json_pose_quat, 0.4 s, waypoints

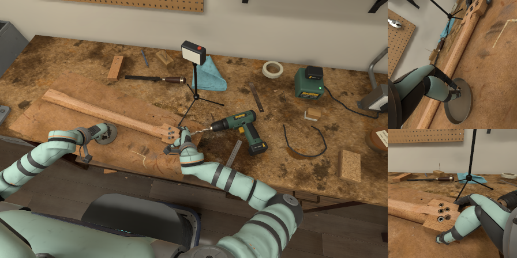R 423 -39 24, 17 69 -71, 97 -23 1, 67, tips 12 0 104, 18 79 106, 3 79 106. L 376 233 31, 15 15 -98, -91 42 -7, 0, tips 12 -31 105, 14 -48 106, 5 -37 60. Base. Camera 119 -211 750, 44 12 -89, 20 -98 -4
{"right": {"position": [0.423, -0.039, 0.024], "rotation": [0.235, -0.724, -0.574, -0.301], "gripper": 0.067, "thumb": [0.012, 0.000, 0.104], "index": [0.018, 0.079, 0.106], "middle": [0.003, 0.079, 0.106]}, "left": {"position": [0.376, 0.233, 0.031], "rotation": [0.102, -0.539, 0.836, 0.022], "gripper": 0.000, "thumb": [0.012, -0.031, 0.105], "index": [0.014, -0.048, 0.106], "middle": [0.005, -0.037, 0.060]}, "base": [0.000, 0.000, 0.000]}

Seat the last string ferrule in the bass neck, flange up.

{"right": {"position": [0.423, -0.039, 0.025], "rotation": [0.234, -0.723, -0.576, -0.301], "gripper": 0.052, "thumb": [0.013, 0.025, 0.104], "index": [0.017, 0.060, 0.106], "middle": [0.004, 0.070, 0.105]}, "left": {"position": [0.377, 0.236, 0.035], "rotation": [0.015, -0.582, 0.810, -0.067], "thumb": [0.013, -0.034, 0.104], "index": [0.014, -0.045, 0.105]}}
